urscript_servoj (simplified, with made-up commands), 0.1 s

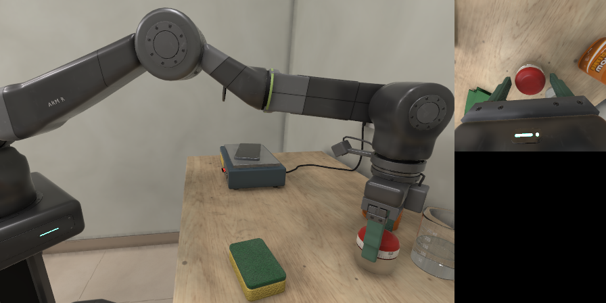R joints -35 79 17 0 84 43, 727 384 50, 0 0 -100, 14 99 0, 82. Torso joints 471. Camera 727 -45 318, -58 76 -30, 79 61 0
servoj([-0.6070, 1.3757, 0.3013, 0.0000, 1.4638, 0.7520])
rq_move(65)
set_torso([0.471])

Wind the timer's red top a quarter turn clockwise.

servoj([-0.6080, 1.3709, 0.3081, -0.0005, 1.4607, 0.7535])
